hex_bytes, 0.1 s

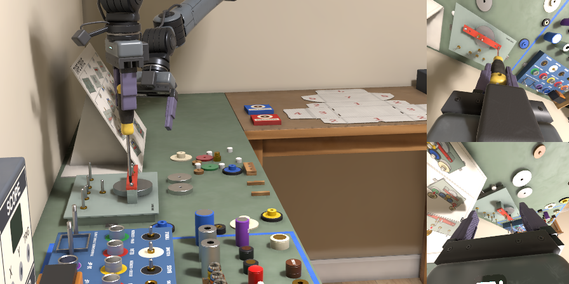R -160 398 1583, -12 84 -53, 97 -1 -22, 90. L -176 292 1338, -1 100 0, 40 0 -92, 31. Base. Camera 526, 0 27 96, 100 2 0

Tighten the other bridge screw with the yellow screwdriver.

8008008008008008000A47FF8058017FB7FC525FEF800800800
